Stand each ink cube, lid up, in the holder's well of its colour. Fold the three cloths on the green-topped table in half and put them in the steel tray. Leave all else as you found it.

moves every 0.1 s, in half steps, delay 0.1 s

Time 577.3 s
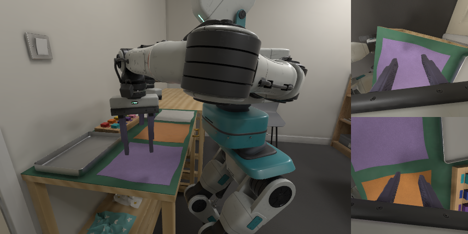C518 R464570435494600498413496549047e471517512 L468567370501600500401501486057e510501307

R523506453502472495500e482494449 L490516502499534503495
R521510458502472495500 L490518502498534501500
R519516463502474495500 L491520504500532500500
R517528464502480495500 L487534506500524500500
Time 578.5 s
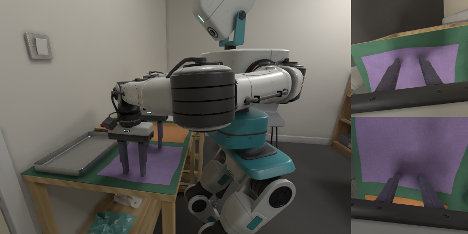C518 R473587418500600500402500522050e466525492 L463587372500600500402500522049e506511310

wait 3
R500502500 L500502500
R500508500 L500508500
R501512502 L500512500
R500512500 L500512500
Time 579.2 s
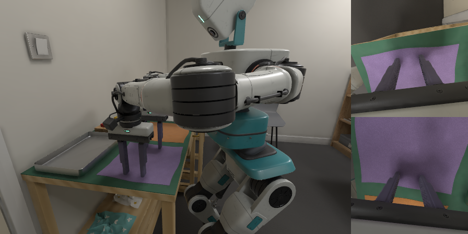C518 R473588418500600500402500522050e466525493 L463588372500600500402500522049e506512310

R500510500 L500512500
hold
R500508500 L500508500
hold
R500506500 L500506500
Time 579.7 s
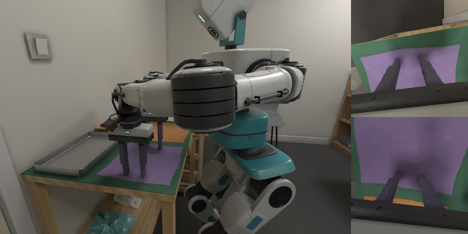C518 R473588418500600500402500522050e466525493 L463589372500600500402500522049e506512311

hold
R500504500500500500493 L500506500500500500495
hold
hold
R500506500500500500504
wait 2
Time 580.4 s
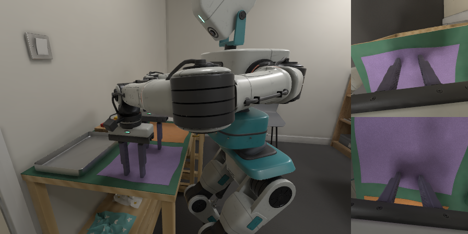C518 R473588418500600500402500522044e466525492 L463589372500600500402500522045e506512311

R501504502500500500494 L500506500502500499494
hold
R500506500
hold
